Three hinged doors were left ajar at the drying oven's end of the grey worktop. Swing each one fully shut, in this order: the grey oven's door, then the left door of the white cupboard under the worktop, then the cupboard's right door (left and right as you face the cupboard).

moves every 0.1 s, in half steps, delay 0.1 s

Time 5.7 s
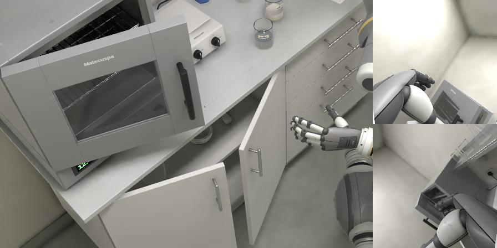C551 R553764607467497406406509533081t513490603i518589604m503590605r489590602l476588586e605836669 L536772462445508583581527551081t513510603i518411604m503411605r489410602l476412586e582850409

hold
L483514502496504498500t500497501i500503501m500504500r500504500l500503501
L454538505490508497500t500493501i500507501m500507500r500507500l500505503
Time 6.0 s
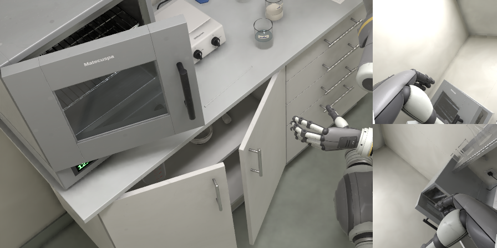C551 R553764607467497406406509533081t513490603i518589604m503590605r489590602l476588586e605836669 L536772462445508583582528551081t513510603i518411604m503411605r489410602l476412586e582850409

L429558509487512495500t500490501i500510501m500510500r500510500l500507504
L418568512485514494500t500489500i500511500m500511500r500511500l500506503
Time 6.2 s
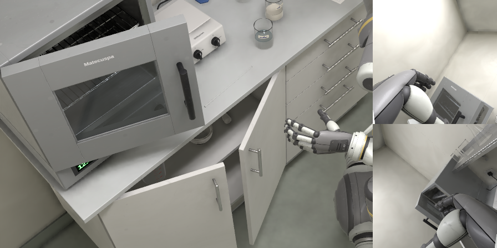C551 R553764607467497406406509533081t513490603i518589604m503590605r489590602l476588586e605836669 L530777463449512585584528547077t513506604i518416606m503415605r490415602l476415588e581853410

L417570514485516494500t500489500i500510500m500511500r500511500l500506503
L419570515484516496500t500489500i500510500m500511500r500511500l500507502
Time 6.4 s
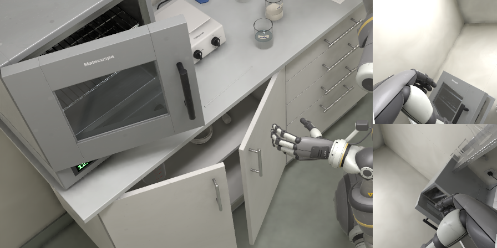C551 R553764607467497406406509533081t513490603i518589604m503590605r489590602l476588586e605836669 L521785464454518587587529540063t513499605i518423605m503422605r490422602l477420590e578858412

L417572518484514496500t500489500i500511500m500511500r500511500l500509502
L418572521485514499500t500488500i500511500m500511500r500511500l500511501
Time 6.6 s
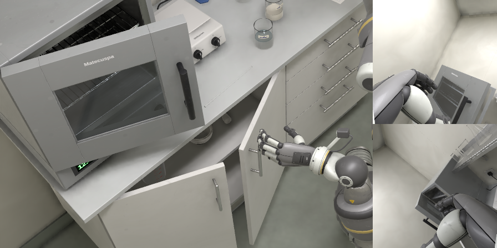C551 R553764607467497406406509533081t513490603i518589604m503590605r489590602l476588586e605836669 L513792466459524588590530533051t513492605i518429606m503429605r490429602l477424591e576862414

L419572524485514499500t500489500i500511500m500512500r500511500l500511500
L419572527486514497500t500490500i500511500m500512500r500511500l500511500
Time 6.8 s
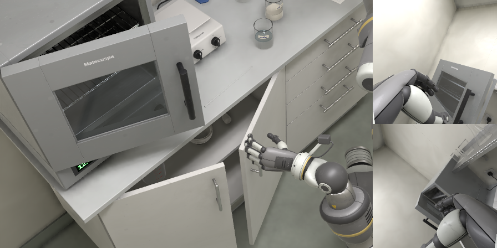C551 R553764607467497406406509533081t513490603i518589604m503590605r489590602l476588586e605836669 L504800469464529589591531526037t513486605i518436606m503436605r490436602l477431592e575865416

L420570529488514498500t500490500i500511500m500511500r500511500l500510500
L424570531488514500500t500491500i500506500m500505500r500505500l500510500e459526532
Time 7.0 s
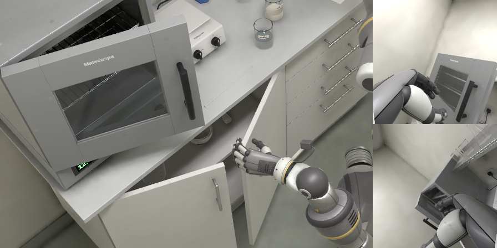C551 R553764607467497406406509533081t513490603i518589604m503590605r489590602l476588586e605836669 L496808472470534589593531520024t513480605i518443606m503443605r490442602l477438592e572866418

L423572536488514500500t500496500i500504500m500504500r500504500l500505500
L424572538488514500500m500501500r500502500l500504500
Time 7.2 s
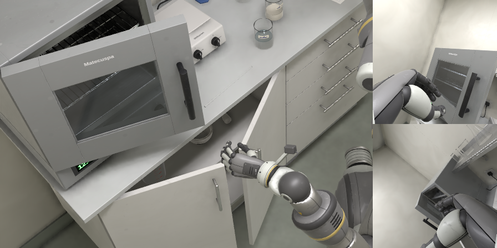C551 R553764607467497406406509533081t513490603i518589604m503590605r489590602l476588586e605836669 L488816475474538589594532513015t513474605i518447606m503447605r490446602l477444592e568869421

L425570541490512501500t500495498i500504499m500503499
L428568545490512501500t500499500i500501500m500501500
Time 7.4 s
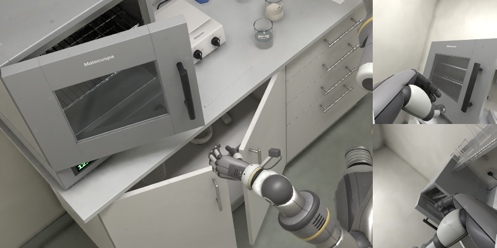C551 R553764607467497406406509533081t513490603i518589604m503590605r489590602l476588586e605836669 L480824479479542588594533507013t513474605i518448606m503448605r490448602l477446592e563872425

L429570550490514501500t500499500
L430568553489514503500i500499500
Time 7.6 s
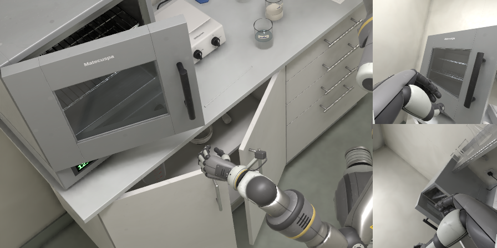C551 R553764607467497406406509533081t513490603i518589604m503590605r489590602l476588586e605836669 L472831485483545588594534501010t513472604i518450605m503449605r490448602l477446592e558874430

L432566558492512502500
L434562562494512503500
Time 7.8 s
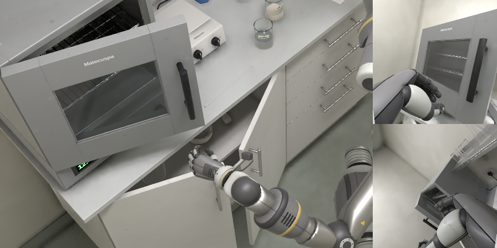C551 R553764607467497406406509533081t513490603i518589604m503590605r489590602l476588586e605836669 L465839490487548587594535495011t513472604i518449605m503449605r490448602l477447592e553875436

L438562567494512503500
L440558572494512503500
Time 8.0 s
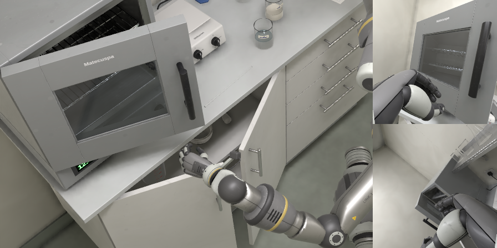C551 R553764607467497406406509533081t513490603i518589604m503590605r489590602l476588586e605836669 L458845497491549587593535490011t513472604i518449605m503449605r490448602l477447592e548877442

L443552576495512504500
L448544579495510504500
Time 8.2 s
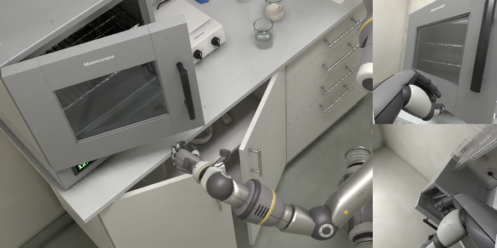C551 R553764607467497406406509533081t513490603i518589604m503590605r489590602l476588586e605836669 L452852505495551586592536484011t513472604i518449605m503449605r490448602l477447592e544877449

L456534576496510503500
L463524571496508503500
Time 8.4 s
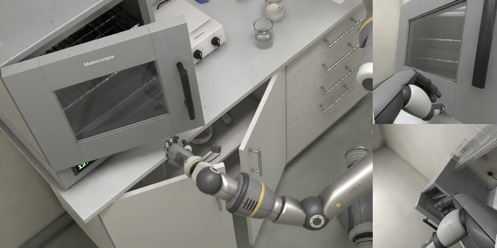C551 R553764607467497406406509533081t513490603i518589604m503590605r489590602l476588586e605836669 L447856514497552585591537480011t513472604i518449605m503449605r490448602l477447592e539877457

L472514564498506504500
L478506556
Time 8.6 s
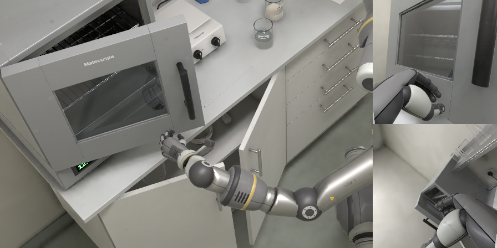C551 R553764607467497406406509533081t513490603i518589604m503590605r489590602l476588586e605836669 L443858521499553585590538477011t513472604i518449605m503449605r490448602l477447592e535875463

L484500550500498500500
L487498548500494500500
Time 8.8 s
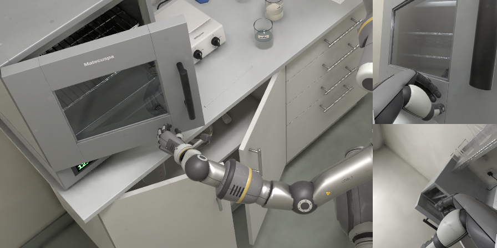C551 R553764607467497406406509533081t513490603i518589604m503590605r489590602l476588586e605836669 L441859527500553585589539476011t513472604i518449605m503449605r490448602l477447592e533874468

L489500549500492500500
L487502552500490500500
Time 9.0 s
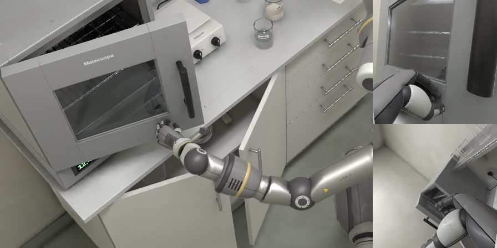C551 R553764607467497406406509533081t513490603i518589604m503590605r489590602l476588586e605836669 L440859532498553585590538478010t513472604i517450605m503449605r490448602l477447592e532873471

L482500558500488500500i500498501
L479500564500486500500
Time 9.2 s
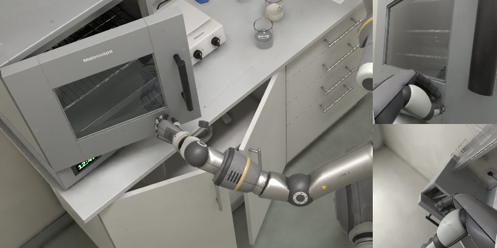C551 R553764607467497406406509533081t513490603i518589604m503590605r489590602l476588586e605836669 L438859538495553585591538482010t513472604i518450605m503449605r490448602l477447592e532873474

L475498566500484500500
L473500565500484500500
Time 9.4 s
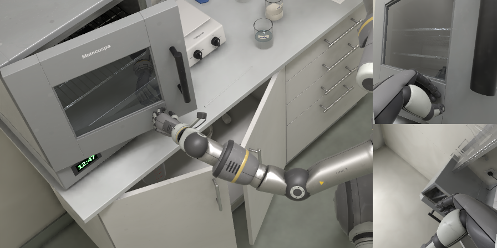C551 R553764607467497406406509533081t513490603i518589604m503590605r489590602l476588586e605836669 L436859545490553584591538486011t513472604i517449606m503449605r490448602l477447592e531872478

L470500563500484500500
L465500563500484500500
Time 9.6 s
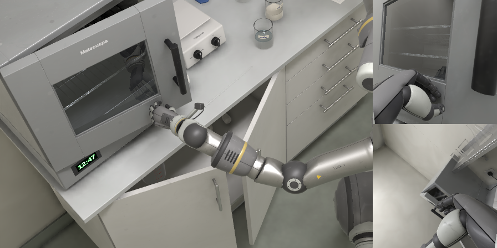C551 R553764607467497406406509533081t513490603i518589604m503590605r489590602l476588586e605836669 L433859552485553583592538492011t513472604i517449606m503449605r490448602l477447592e529871484

L466500559500486500500
L468500553500488500500i500499500
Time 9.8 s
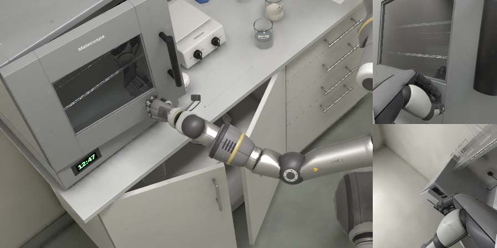C551 R553764607467497406406509533081t513490603i518589604m503590605r489590602l476588586e605836669 L429859558481553583592538497011t513472604i517449606m503449605r490448602l477447592e528868490

L472500542500488500500
L478500531500490500500i500501500e493466533
